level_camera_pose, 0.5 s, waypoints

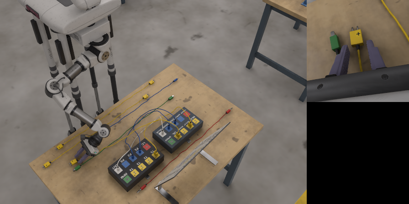R -405 1632 927, -67 58 -46, -56 1 83, 34. Base. Camera 1649, 1 77 64, 100 -1 0
R399908482433558454444501583034 B500500500

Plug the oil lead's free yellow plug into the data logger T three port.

R399906482433558453443501582034
